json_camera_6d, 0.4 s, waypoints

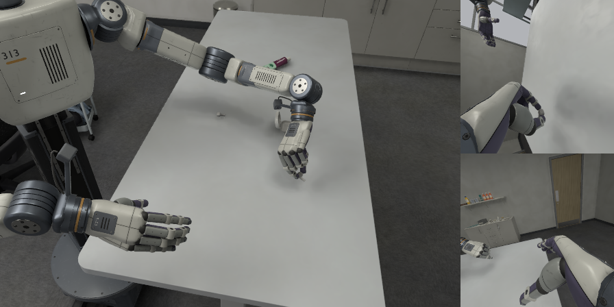R -130 116 686, 56 7 82, 79 25 -56, 96, tips 15 -12 123, 21 106 124, 4 106 125, -13 107 122, -28 104 102. L 187 50 961, 36 88 31, 71 -48 51, 5, tips 15 -33 124, 16 -60 124, 7 -44 63, -10 -42 56, -22 -41 51. Base. Camera 745, 1 -74 -68
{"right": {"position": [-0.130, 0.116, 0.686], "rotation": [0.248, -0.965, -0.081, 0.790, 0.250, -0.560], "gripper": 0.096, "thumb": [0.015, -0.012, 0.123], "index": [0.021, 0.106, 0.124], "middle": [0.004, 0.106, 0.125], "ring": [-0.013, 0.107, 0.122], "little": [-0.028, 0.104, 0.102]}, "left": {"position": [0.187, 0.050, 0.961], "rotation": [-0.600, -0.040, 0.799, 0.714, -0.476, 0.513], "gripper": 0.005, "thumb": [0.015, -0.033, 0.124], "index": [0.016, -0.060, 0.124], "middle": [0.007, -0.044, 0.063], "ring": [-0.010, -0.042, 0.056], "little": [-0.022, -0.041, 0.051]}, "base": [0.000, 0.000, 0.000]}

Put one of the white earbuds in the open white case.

{"right": {"position": [-0.130, 0.116, 0.686], "rotation": [0.248, -0.965, -0.080, 0.790, 0.249, -0.560], "gripper": 0.096, "thumb": [0.015, -0.012, 0.123], "index": [0.021, 0.106, 0.124], "middle": [0.004, 0.106, 0.125], "ring": [-0.013, 0.107, 0.122], "little": [-0.028, 0.104, 0.102]}, "left": {"position": [0.195, -0.028, 1.034], "rotation": [-0.791, -0.044, 0.611, 0.499, -0.625, 0.600], "gripper": 0.000, "thumb": [0.016, -0.041, 0.121], "index": [0.017, -0.052, 0.122], "middle": [0.007, -0.044, 0.063], "ring": [-0.010, -0.043, 0.055], "little": [-0.021, -0.041, 0.052]}, "base": [0.000, 0.000, 0.000]}
